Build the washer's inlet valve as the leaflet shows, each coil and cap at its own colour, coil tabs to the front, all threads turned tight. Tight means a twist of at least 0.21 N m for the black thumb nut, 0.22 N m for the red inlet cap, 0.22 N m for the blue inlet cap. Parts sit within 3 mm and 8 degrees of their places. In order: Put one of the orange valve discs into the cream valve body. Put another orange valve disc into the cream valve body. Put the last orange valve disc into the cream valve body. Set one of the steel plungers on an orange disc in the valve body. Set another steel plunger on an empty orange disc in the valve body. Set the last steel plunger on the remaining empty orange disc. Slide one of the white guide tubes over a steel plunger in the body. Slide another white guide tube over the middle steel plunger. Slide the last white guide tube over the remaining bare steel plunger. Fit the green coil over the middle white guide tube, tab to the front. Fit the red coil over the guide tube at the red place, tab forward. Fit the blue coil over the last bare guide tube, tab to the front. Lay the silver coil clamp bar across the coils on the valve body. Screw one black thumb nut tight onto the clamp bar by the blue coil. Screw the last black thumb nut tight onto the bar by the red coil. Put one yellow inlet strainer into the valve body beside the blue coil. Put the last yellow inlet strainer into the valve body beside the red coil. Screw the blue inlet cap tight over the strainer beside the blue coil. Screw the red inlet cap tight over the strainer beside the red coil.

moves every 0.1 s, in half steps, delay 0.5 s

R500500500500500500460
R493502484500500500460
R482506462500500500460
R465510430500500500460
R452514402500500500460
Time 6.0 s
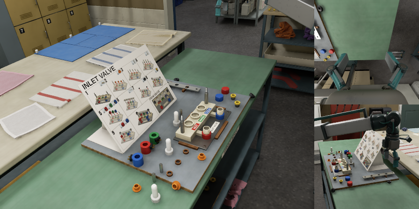C533 R577601619500600500552500585096e587549597

R443518381500500500465
R437520371
R436522368
R435520370
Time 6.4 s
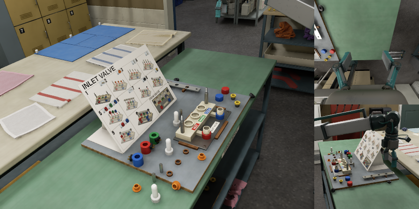C533 R575601615500600500552500585075e587550595

R437520371
R437520371
R438522369
R436522368
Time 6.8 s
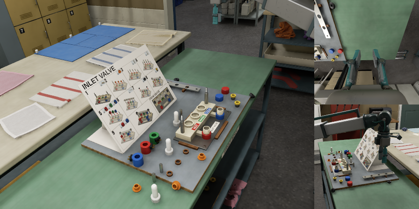C533 R566604597500600500552500585034e579552578

R436520368
R435520370
R435520370
R435522370
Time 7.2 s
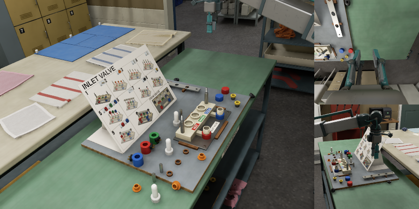C533 R555607576500600500552500585033e571556558

R438522369
R438520369
R438520369
R436520368
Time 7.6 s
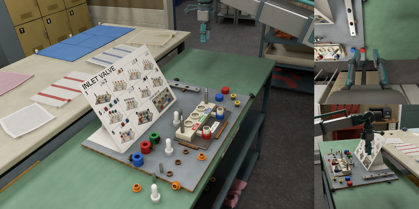C533 R545611554500600500552500585034e563559539

R435522370
R435520370
R435520370
R436520368
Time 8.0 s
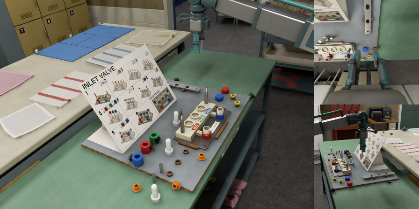C533 R536614536500600500552499585033e554562520

R438520369
R438520369
R437520371
R435522370
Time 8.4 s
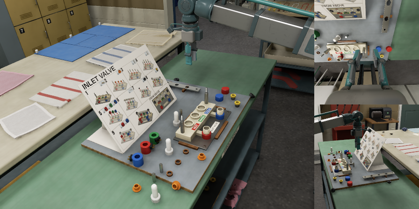C533 R524618512500600500552499585034e545565501

R435522370
R436520368
R438520369
R438520369
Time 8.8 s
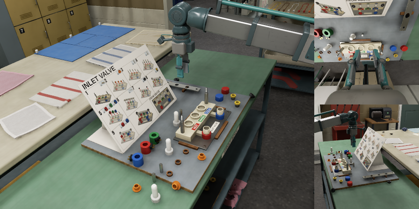C533 R513621490500600500552499585033e537568482

R437520371
R435520370
R436520368
R436522368
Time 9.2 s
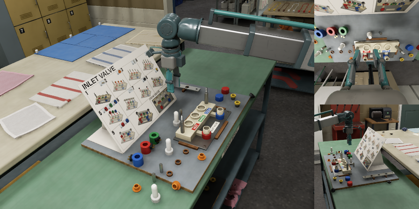C533 R503624469500600500552499585034e527571464

R438524369
R437526371
R437530371
R437534371
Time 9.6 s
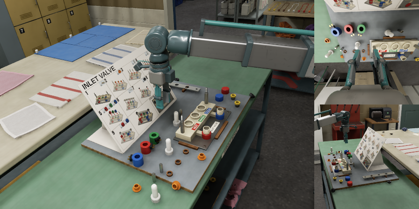C533 R492628448500600500552499585034e518574446

R439542375
R441550380
R450568397
R461586419
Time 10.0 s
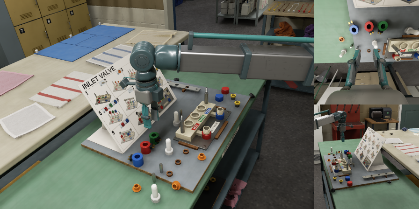C533 R482632427500600500552500585034e508577428

R475598447
R486600472
R493584487
R497562496
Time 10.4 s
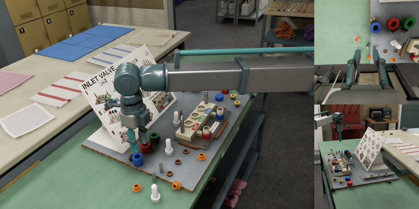C533 R472639406500600500552500585034e497582410

R501540498
R500520500
hold
hold
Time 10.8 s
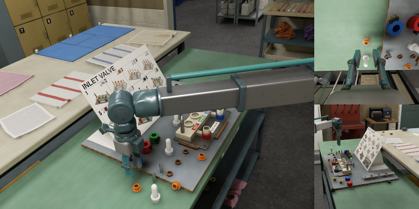C533 R467654398500600500552500585034e492595400

hold
R499524502
R498546503
R498556503
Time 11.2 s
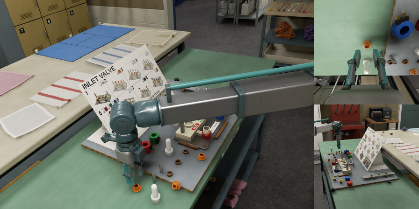C533 R467661397500600500552500585034e492603400

R498546503
R499530502
R500518500500500500479
R500510500
R500506500
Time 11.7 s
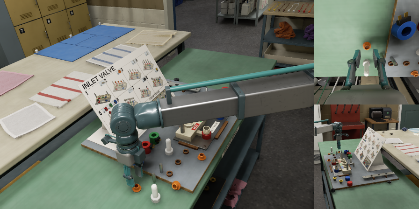C533 R467664397500600500552500585033e492606400

hold
hold
hold
hold
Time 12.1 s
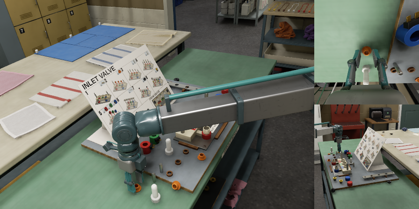C533 R467670398500600500552500585034e491611400

R500500500500500500493
hold
hold
R503476504
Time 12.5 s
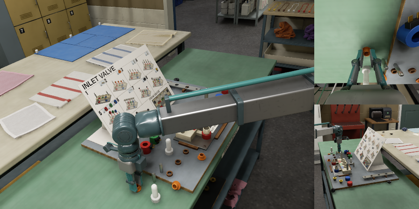C533 R467671398500600500552500585018e491612400

R508452511
R525426532
R544416557
R560418581
R570422596
R575430604
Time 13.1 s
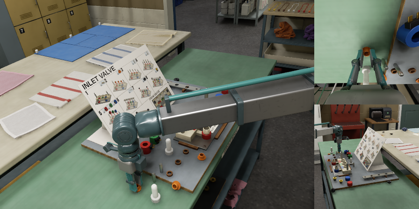C533 R467670398500600500552500585018e492611400

R579434608
R581438609
R581438609
R581440609
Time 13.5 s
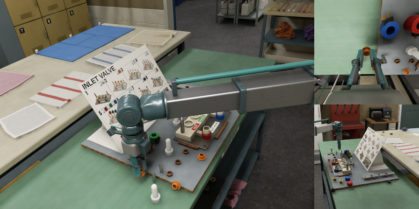C533 R472658405500600500552500585018e497600407

R581440609
R583444610
R581450609
R579468606
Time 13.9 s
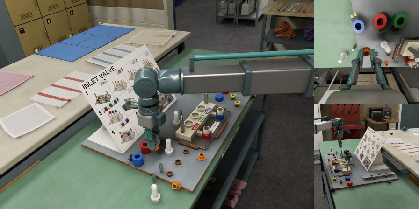C533 R485646423500600500552500585018e510590422

R573488600500502500500
R568522593
R558550580
R541576555
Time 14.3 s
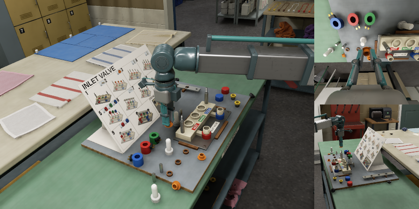C533 R498636440500600500552500585018e523582437

R521584528
R509582509
R501572503
R500554500
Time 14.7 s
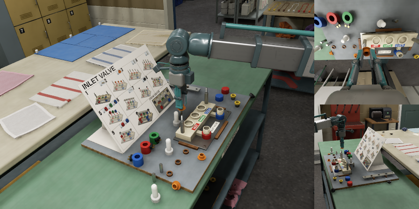C533 R511633457500600499553501585018e535579452

R500538500
R500522500
hold
hold
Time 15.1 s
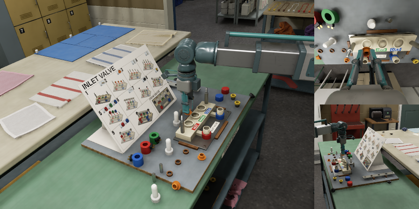C533 R516646464500600499553501585018e540590457

hold
hold
R501502498
R501504498
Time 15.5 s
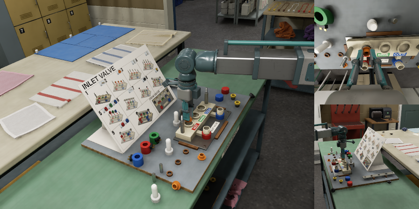C533 R516653464500600500553500585018e540596457

R501512498
R501518498
R501516498
R500510500
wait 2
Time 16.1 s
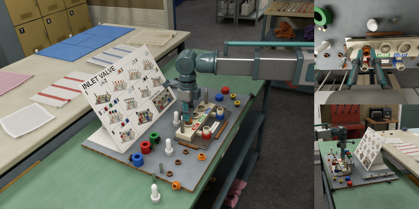C533 R516654464500600500553500585018e540597457

hold
R500506500
R500512500
R500512500
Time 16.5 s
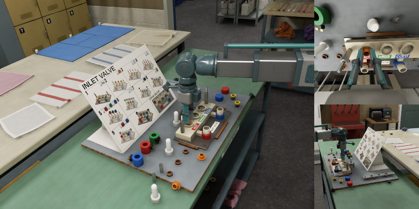C533 R516657464500600500553500585018e540599457

R500508500500500500510
R500502500500500500509
hold
hold
hold
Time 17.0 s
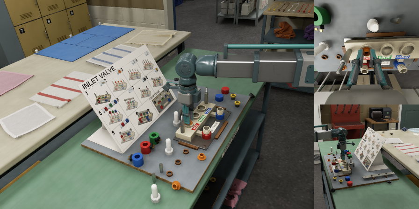C533 R516657464500600500553500585018e540600457

hold
hold
hold
R501478498
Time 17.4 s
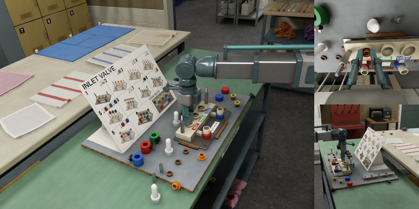C533 R516658464500600500553500585025e540601457

R500452496500500500507
R501416489
R504396481
R505394475
R507406467
R510438453
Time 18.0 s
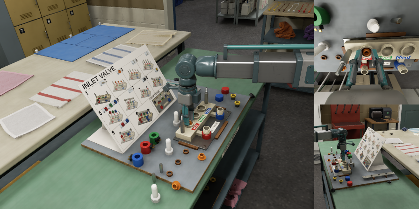C533 R516657464500600500553500585027e540600457

R513472439
R516512417
R519540401
R523558389
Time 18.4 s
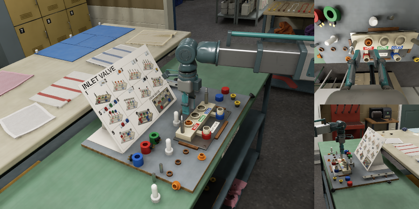C533 R517641461500600500553500585034e541588455

R524566387500500500500
R523568394
R519566405
R514568430
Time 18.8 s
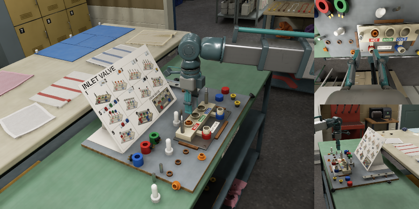C533 R519637450500600500553500585034e543582447

R508568456
R504560480
R502546492
R501526498
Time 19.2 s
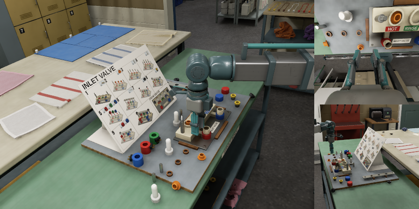C533 R522647432500600500553500585034e547590432

hold
hold
hold
R501516498
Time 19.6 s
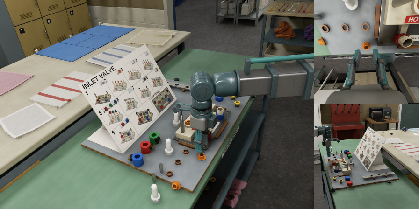C533 R524658425500600500553500585034e549599424

R501530498
R501536498
R501528498
R500518500
R500512500500500500479
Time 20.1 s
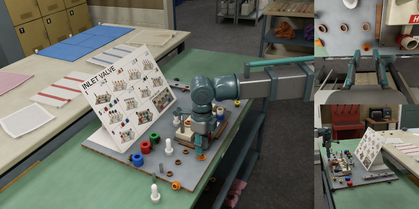C533 R524660425500600500553500585034e549602424

R500508500
hold
hold
R500502500
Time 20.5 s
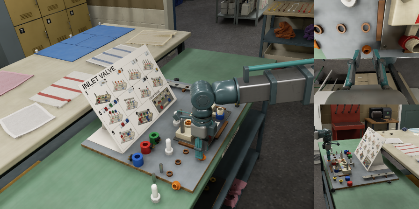C533 R524665425500600500553500585034e549606424

hold
hold
R500502500500500500492
hold
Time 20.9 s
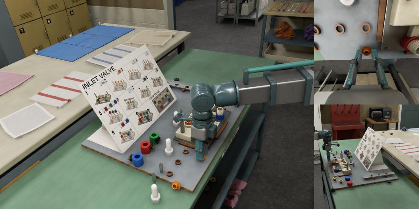C533 R524667425500600500553500585021e549608424

hold
R501478503
R500454509
R500434530
R499426555
